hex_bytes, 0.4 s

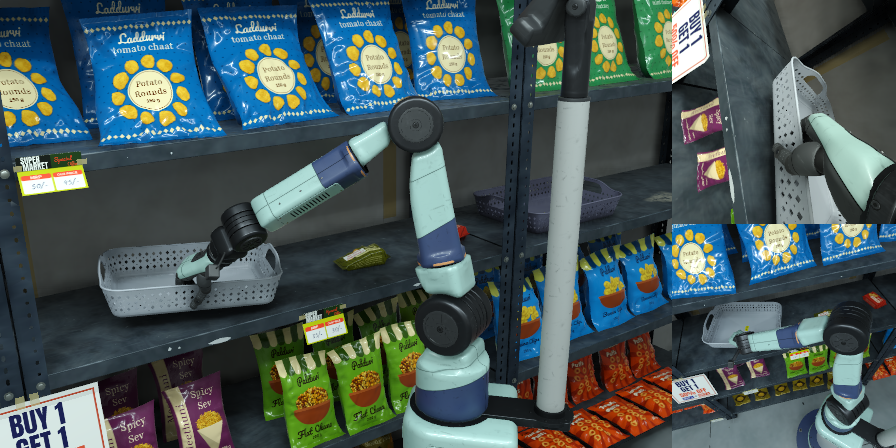R -305 605 1375, -2 95 32, -96 -10 25, 0, tips 28 55 118, 20 65 123, 6 41 123, -12 56 120, -28 103 103. Camera 658, -1 30 95, 100 2 0

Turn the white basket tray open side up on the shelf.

79085D8A07D586A55AFFF800800800800800800800800800800800800800800800
